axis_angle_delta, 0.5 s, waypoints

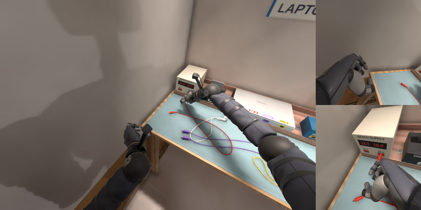R 722 -119 884, 5 72 -69, 89 -35 -30, 13, tips 18 27 107, 17 67 108, 6 43 74, -10 40 66, -21 39 60. L 471 81 933, 73 -37 -58, -47 -88 -3, 16, tips 17 -26 106, 17 -69 108, 6 -44 74, -10 -40 66, -21 -39 60. Base. Camera 133 3 1403, 72 2 -69, 3 -100 0

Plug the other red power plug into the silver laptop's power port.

right position: -3.7 2.6 -0.7; rotation: -0.44 -0.37 0.82 32.8; gripper: 1.3; thumb: 0.0 0.0 0.1; index: 0.0 0.0 0.0; middle: 0.0 0.0 0.0; ring: 0.0 0.0 0.0; little: 0.0 0.0 0.0
left position: 0.0 0.0 0.0; gripper: 1.6; thumb: 0.0 0.0 0.0; index: 0.0 -0.1 0.0; middle: 0.0 0.0 -0.1; ring: 0.0 0.0 0.0; little: 0.0 0.0 0.0
